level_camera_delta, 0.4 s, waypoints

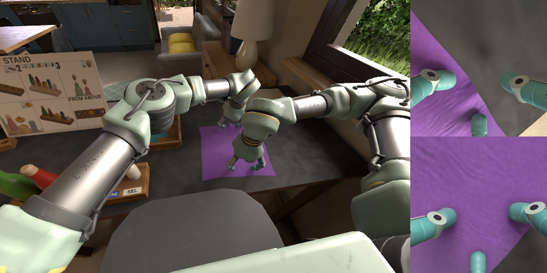R 126 458 286, 0 99 11, 6 11 -99, 59, tips 0 -34 147, 37 20 147, -32 18 147. L 110 455 493, -2 94 34, -6 -34 94, 52, tips 0 33 147, 30 -17 147, -30 -17 147. Base. Head -10 48. Camera 476, 0 75 67, 100 0 0

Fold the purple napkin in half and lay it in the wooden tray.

R499504497501500500491t500505499i494497500m508496499 L499502498500500500481t500490498i489506497m512506497 B500500500 E500500
